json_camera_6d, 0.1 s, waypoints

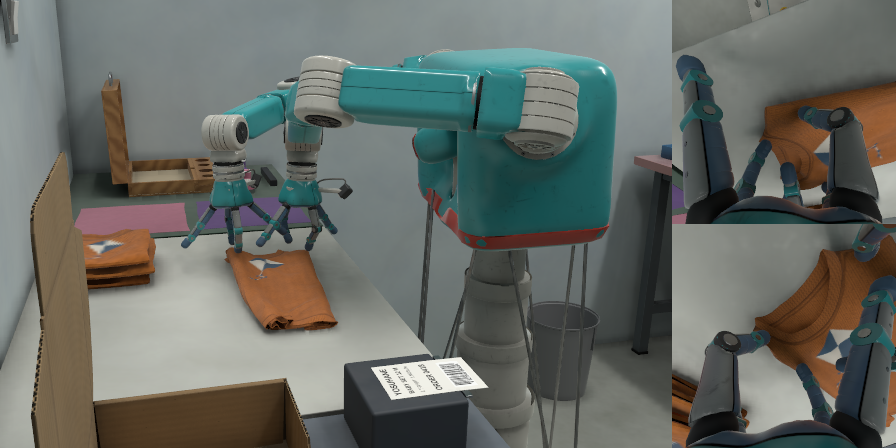R -195 37 1429, 5 97 24, 30 21 -93, 45, tips 0 -29 123, 96 0 109, 0 29 123, -94 0 110. L -74 34 1461, -5 97 24, 67 21 -71, 46, tips 0 29 123, 93 0 111, 0 -30 123, -95 0 110. Base. Camera 484, 0 -96 -28
{"right": {"position": [-0.195, 0.037, 1.429], "rotation": [0.952, -0.121, 0.282, 0.302, 0.213, -0.929], "gripper": 0.045, "thumb": [0.000, -0.029, 0.123], "index": [0.096, 0.000, 0.109], "middle": [0.000, 0.029, 0.123], "ring": [-0.094, 0.000, 0.110]}, "left": {"position": [-0.074, 0.034, 1.461], "rotation": [0.737, -0.125, 0.664, 0.674, 0.214, -0.707], "gripper": 0.046, "thumb": [0.000, 0.029, 0.123], "index": [0.093, 0.000, 0.111], "middle": [0.000, -0.030, 0.123], "ring": [-0.095, 0.000, 0.110]}, "base": [0.000, 0.000, 0.000]}

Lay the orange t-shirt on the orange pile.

{"right": {"position": [-0.199, 0.050, 1.433], "rotation": [0.951, -0.116, 0.287, 0.305, 0.209, -0.929], "gripper": 0.045, "thumb": [0.000, -0.030, 0.123], "index": [0.096, 0.000, 0.109], "middle": [0.000, 0.030, 0.123], "ring": [-0.097, 0.000, 0.107]}, "left": {"position": [-0.074, 0.044, 1.461], "rotation": [0.736, -0.126, 0.665, 0.674, 0.214, -0.707], "gripper": 0.046, "thumb": [0.000, 0.031, 0.123], "index": [0.096, 0.000, 0.108], "middle": [0.000, -0.031, 0.123], "ring": [-0.096, 0.000, 0.109]}, "base": [0.000, 0.000, 0.000]}
